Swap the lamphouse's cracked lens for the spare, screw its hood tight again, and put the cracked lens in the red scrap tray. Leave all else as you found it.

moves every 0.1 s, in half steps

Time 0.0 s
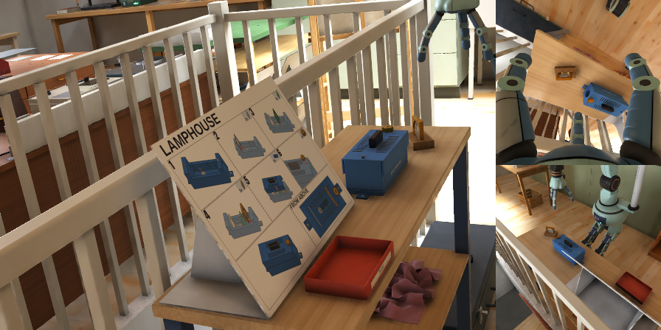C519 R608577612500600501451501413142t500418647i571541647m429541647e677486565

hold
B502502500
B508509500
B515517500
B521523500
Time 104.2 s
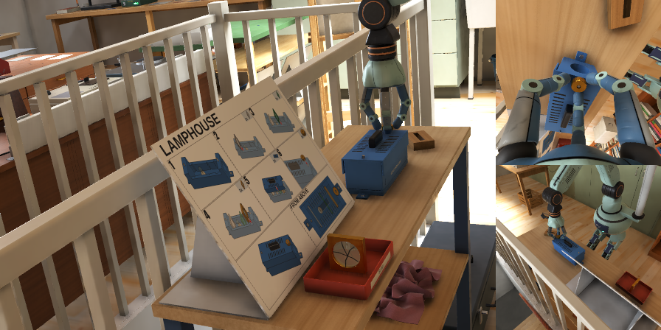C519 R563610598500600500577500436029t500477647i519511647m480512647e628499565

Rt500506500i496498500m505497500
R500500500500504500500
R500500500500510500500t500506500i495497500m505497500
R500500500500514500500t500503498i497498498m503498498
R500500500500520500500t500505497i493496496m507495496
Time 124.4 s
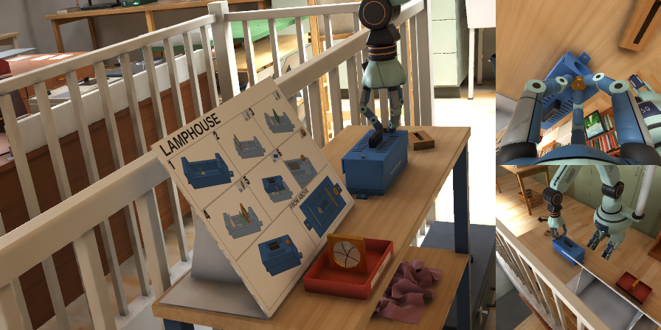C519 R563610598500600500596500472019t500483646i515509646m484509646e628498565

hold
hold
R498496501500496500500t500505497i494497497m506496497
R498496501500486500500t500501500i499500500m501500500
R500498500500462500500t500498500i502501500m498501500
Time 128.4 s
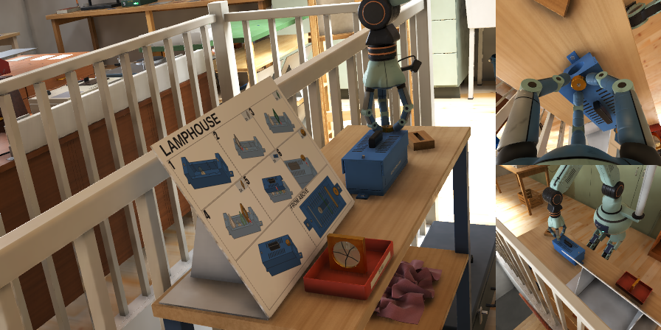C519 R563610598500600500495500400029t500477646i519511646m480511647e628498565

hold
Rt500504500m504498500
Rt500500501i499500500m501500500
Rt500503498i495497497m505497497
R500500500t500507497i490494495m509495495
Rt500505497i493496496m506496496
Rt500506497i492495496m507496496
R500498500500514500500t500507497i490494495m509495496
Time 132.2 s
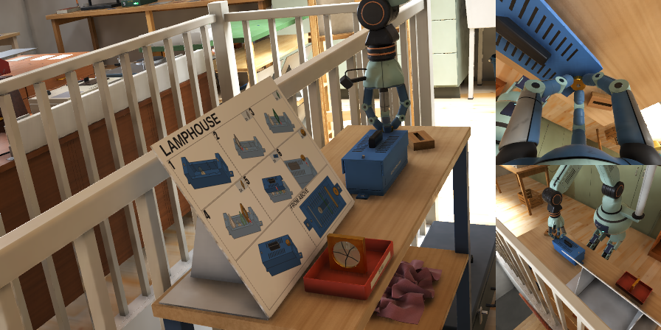C519 R563610598501600500522500598019t500482645i516507645m486510646e627499565

R498498501501512502500
R500498500501514502500
R500498500500514500500
R500500500500496500500
Ri484498493m511486492
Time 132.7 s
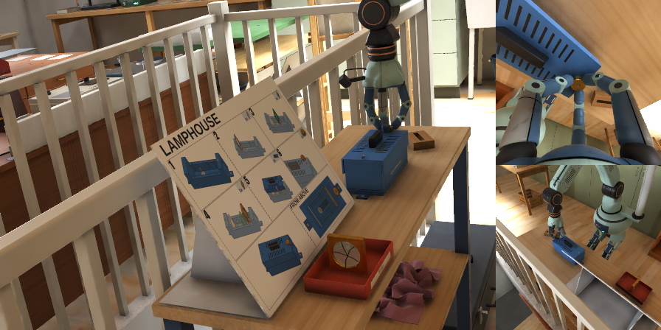C519 R563610598500600500529500596019t500482645i516507646m486510646e628499565

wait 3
R500498500t500507497i490498496m508492495
Rt500502499i497500499m502498499
R500496500t500498500i501501500m499501500
R500494500t500496500i503502500m497501500
R500480500t500493500i506504500m493503500
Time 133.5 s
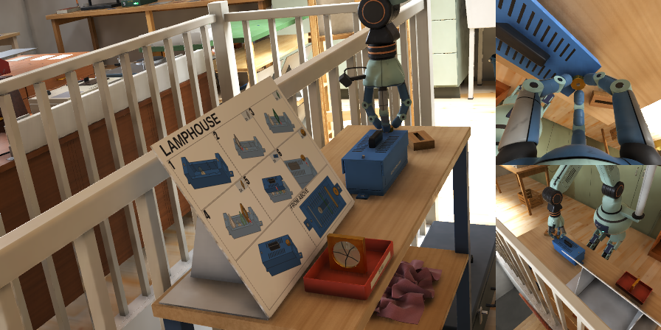C519 R563609598500600500527500596024t500479646i518509646m483511646e628498564

R500464500t500481501i517511500m482509500
R502442499t500474501i523514501m476513501
R507424496
R517418490i511507500m489506500
R531420482
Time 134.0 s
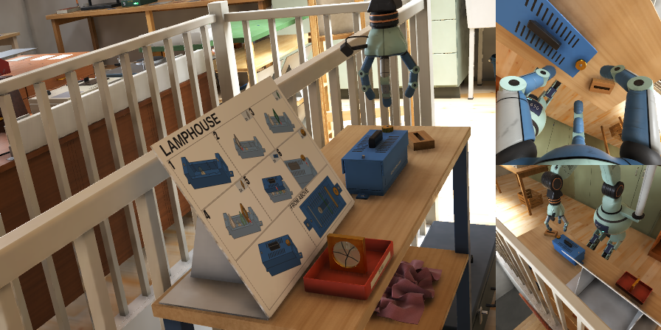C519 R565593597500600500527500596076t500453647i540522647m460523647e635493560

R547428474
R559438467
R566450463
R565462464
R549472473
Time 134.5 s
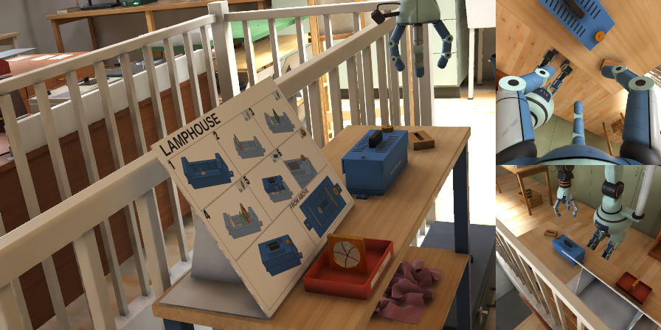C519 R582576588499600500527500596079t500452647i541524647m459524647e654484550

R531482482
R516492491
hold
hold
hold
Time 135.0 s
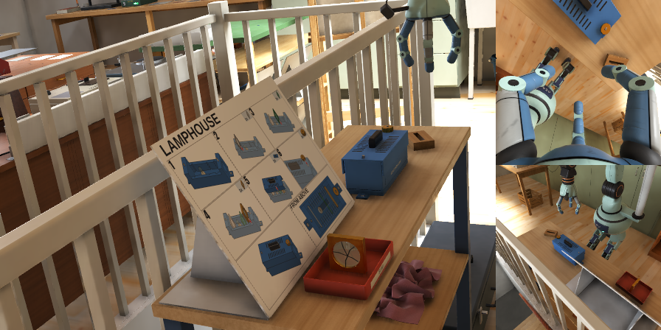C519 R585574586500600500527500596079t500452647i541524647m459524647e658483548

hold
hold
hold
hold
hold
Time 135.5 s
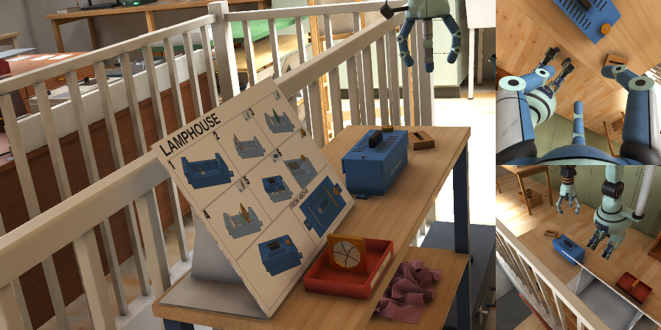C519 R585574586500600500527500596079t500452647i541524647m459524647e658483548

hold
hold
hold
hold
hold
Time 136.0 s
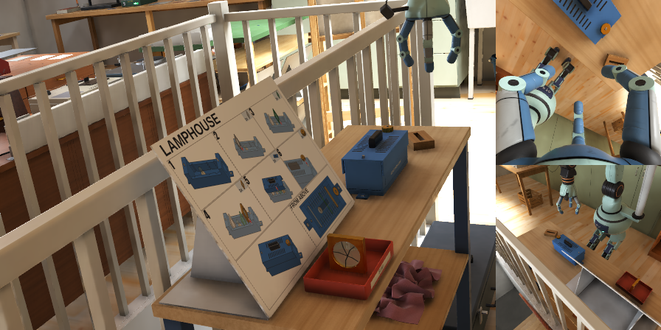C519 R585574586500600500527500596079t500452647i541524647m459524647e658483548

done
